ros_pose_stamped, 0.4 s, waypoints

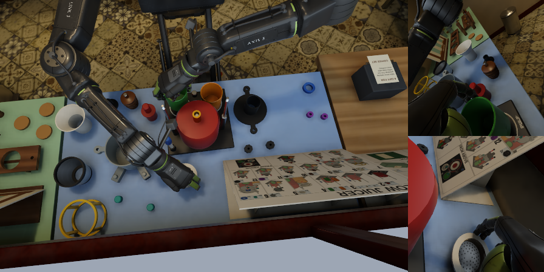R 632 -67 795, 1 0 -100, 68 73 0, 74, tips 14 3 124, 24 92 125, 6 92 125, -10 43 56, -22 42 51. L 378 -60 899, -1 0 -100, -12 99 1, 68, tips 15 -5 124, 24 -89 125, 6 -88 125, -10 -42 56, -22 -42 51. Base. Camera 722 1 1513, -29 2 -96, 13 99 -2
right_pose: {position: {x: 0.6322, y: -0.0666, z: 0.7949}, orientation: {x: 0.365, y: 0.931, z: 0.001, w: 0.003}}
right_gripper: {position: 0.0742}
right_thumb: {thumb_x: 0.0143, thumb_y: 0.0028, thumb_z: 0.1245}
right_index: {index_x: 0.0235, index_y: 0.0921, index_z: 0.1252}
right_middle: {middle_x: 0.0065, middle_y: 0.0919, middle_z: 0.1251}
right_ring: {ring_x: -0.0105, ring_y: 0.0431, ring_z: 0.0556}
right_little: {little_x: -0.0219, little_y: 0.0418, little_z: 0.0507}
left_pose: {position: {x: 0.3777, y: -0.0604, z: 0.8995}, orientation: {x: 0.062, y: -0.998, z: -0.002, w: 0.007}}
left_gripper: {position: 0.0683}
left_thumb: {thumb_x: 0.0149, thumb_y: -0.0051, thumb_z: 0.1244}
left_index: {index_x: 0.0236, index_y: -0.0886, index_z: 0.1253}
left_middle: {middle_x: 0.0059, middle_y: -0.0881, middle_z: 0.1252}
left_ring: {ring_x: -0.0104, ring_y: -0.0424, ring_z: 0.0559}
left_little: {little_x: -0.0219, little_y: -0.0418, little_z: 0.0512}
base: {forward: 0.0000, left: 0.0000, turn_left: 0.000}

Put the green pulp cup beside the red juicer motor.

right_pose: {position: {x: 0.6321, y: -0.0666, z: 0.7951}, orientation: {x: 0.365, y: 0.931, z: 0.001, w: 0.003}}
right_gripper: {position: 0.0597}
right_thumb: {thumb_x: 0.0163, thumb_y: 0.0228, thumb_z: 0.1245}
right_index: {index_x: 0.0227, index_y: 0.0833, index_z: 0.1255}
right_middle: {middle_x: 0.0062, middle_y: 0.0830, middle_z: 0.1249}
right_ring: {ring_x: -0.0107, ring_y: 0.0434, ring_z: 0.0554}
right_little: {little_x: -0.0212, little_y: 0.0409, little_z: 0.0514}
left_pose: {position: {x: 0.3780, y: -0.0601, z: 0.8674}, orientation: {x: 0.063, y: -0.998, z: -0.001, w: 0.006}}
left_gripper: {position: 0.0538}
left_thumb: {thumb_x: 0.0159, thumb_y: -0.0231, thumb_z: 0.1234}
left_index: {index_x: 0.0226, index_y: -0.0791, index_z: 0.1253}
left_middle: {middle_x: 0.0060, middle_y: -0.0787, middle_z: 0.1241}
left_ring: {ring_x: -0.0106, ring_y: -0.0426, ring_z: 0.0556}
left_little: {little_x: -0.0212, little_y: -0.0409, little_z: 0.0517}
base: {forward: 0.0000, left: -0.0002, turn_left: 0.000}
